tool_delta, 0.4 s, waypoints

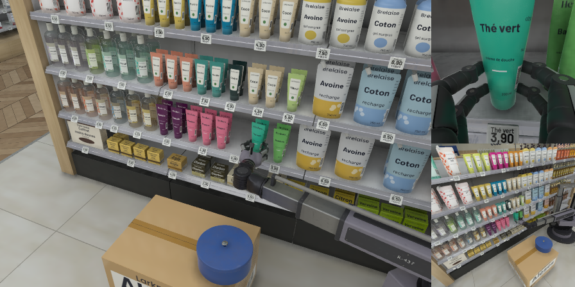R 182 845 1265, 33 3 94, 94 0 -33, 40, tips 18 -29 146, 18 26 146, -18 25 146, -18 -27 146. Camera 1353, 0 55 84, 100 0 0

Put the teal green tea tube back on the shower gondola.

R491501504500496500485t500511497i500484495m500485496r500517495
